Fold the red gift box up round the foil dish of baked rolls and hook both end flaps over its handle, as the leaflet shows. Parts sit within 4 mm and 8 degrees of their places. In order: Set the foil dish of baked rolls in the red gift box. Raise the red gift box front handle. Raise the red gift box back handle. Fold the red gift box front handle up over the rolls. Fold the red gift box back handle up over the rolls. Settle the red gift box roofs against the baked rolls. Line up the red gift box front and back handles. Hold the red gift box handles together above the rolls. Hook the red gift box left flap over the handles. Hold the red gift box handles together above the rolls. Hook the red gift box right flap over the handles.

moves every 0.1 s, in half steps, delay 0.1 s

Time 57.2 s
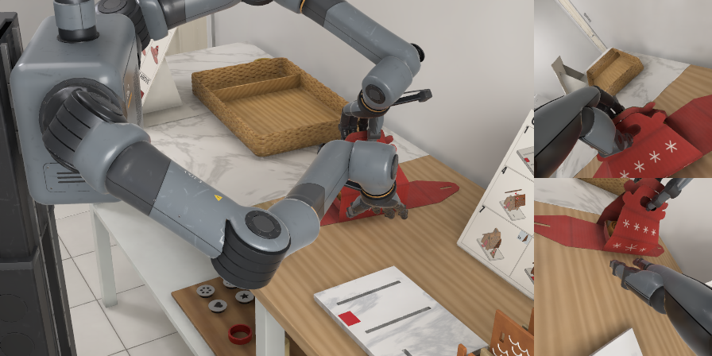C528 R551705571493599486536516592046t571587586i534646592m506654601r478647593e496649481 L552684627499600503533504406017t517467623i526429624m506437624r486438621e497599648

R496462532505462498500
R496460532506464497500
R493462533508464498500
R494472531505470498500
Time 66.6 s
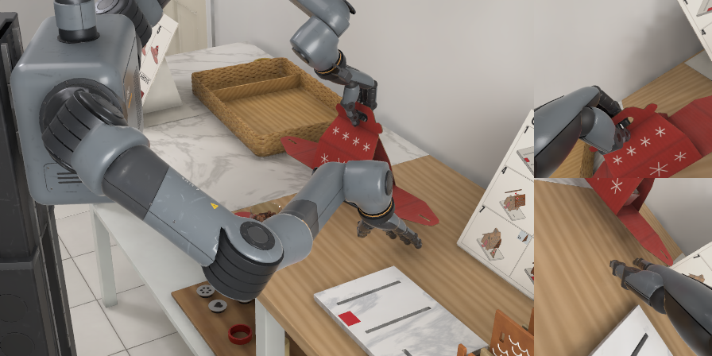C528 R552714564487598484561521576047t571587586i534646592m506656597r478647593e494652479 L548670630503600502421504439000t517459621i524445623m506445624r487443619e471584673

R502506529500506500500 L500500500
R503508536500508500500 L500504500
R507506529500506500500 L500512500
R511502518500504500500 L500520500501502498500
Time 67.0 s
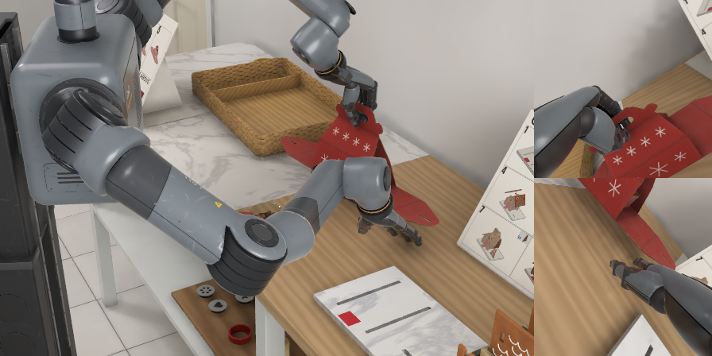C528 R552716569486598484564521573047t571587586i534646592m506656597r478647593e495653484 L548670630503600502421504439000t517459621i524445623m506445624r487443619e472584673

R511500504 L500528500502502497500
R512500495 L500534500502500497500
R514500492501498498500 L500536500502500497500
R513500493 L502536501503500495500
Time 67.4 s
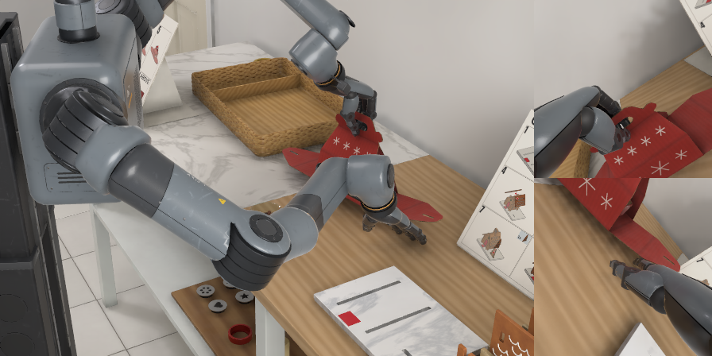C528 R555716571485598484566522572047t571587586i534646593m506656597r478647593e496654487 L548676630505600503421506439000t517459621i524445623m506445624r487444619e474586672

R513498493500498500500 L502536501503500495500
R512494495500496500500 L500534500502500497500
R510484499500494500500 L501526503502500497500
R508472502500490500500 L503518504502500497500
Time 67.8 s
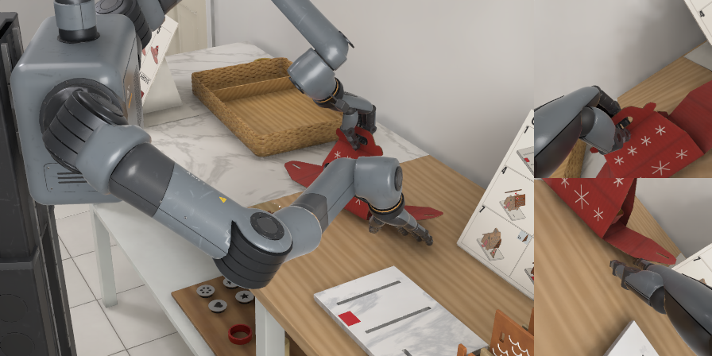C528 R558716570486598484564521574047t571587586i534646593m506656597r478647593e497653487 L549685631508600505421509439000t517459621i524445623m506445624r487444619e478589670

R504470505500488500500 L501514503
R503478506500490500500 L503514504503500499500
R506488506 L504514505e507498492
hold
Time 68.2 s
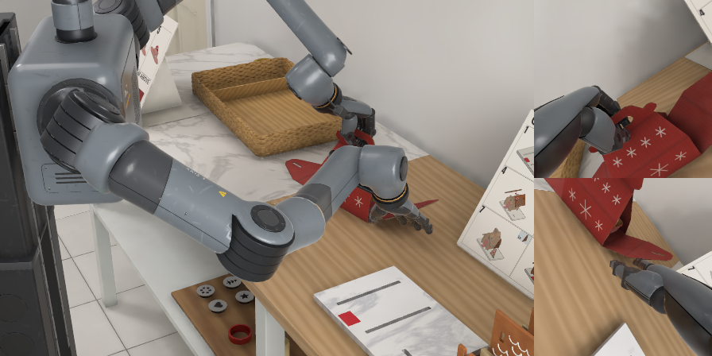C528 R559710570488598483558521578047t571587586i534646593m506656597r478647593e498650488 L549686631511599506421512439000t517459621i524446623m506446623r487444619e479590669

R503502502i500501499 Lt503479491i499514494m500511494
hold
hold
Ri500500501
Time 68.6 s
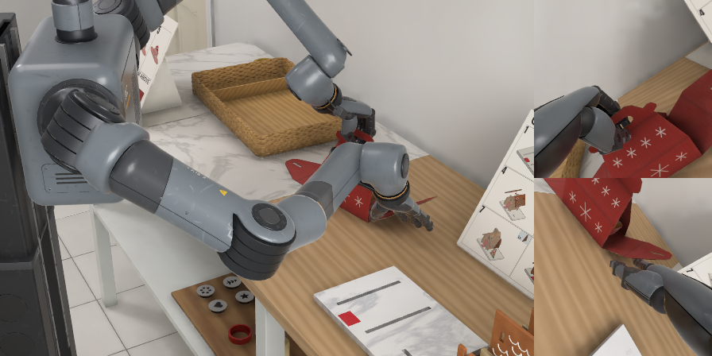C528 R559709570488598483558521579048t571587586i534647592m506656597r478647593e499650488 L549686631511599507421513439000t516460621i524446623m506446623r487444619e479589669

R503504502
R505504503
R505504503
hold
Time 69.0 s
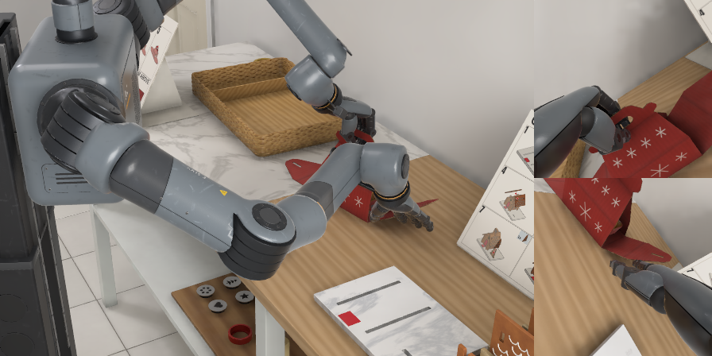C528 R559710571487598483558521579047t571587586i534645594m506656597r478647593e499650488 L549686631511599507421513439000t516460622i524446623m506446623r487444619e479589669

hold
Ri500502497 L503510504500500500500
L503506504504500497500
R503502502i500502496 L501504503506500494500
L499504502508500491500
L497504498511500488500
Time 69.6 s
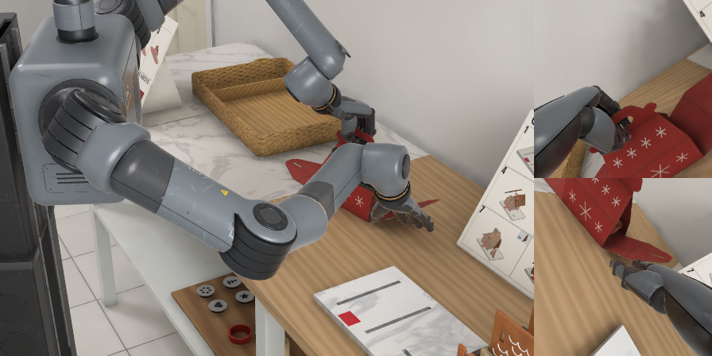C528 R559710571487598483558521579047t571587586i534645594m506656597r478647593e499650488 L549686631513599509422516440000t517460622i524446624m506446623r487444619e479589668

L495504497513500485500
Ri500503495 L495504497513500485500
Ri500503494 L495504497512500486500
Ri501503494 Lt503480492m500512493
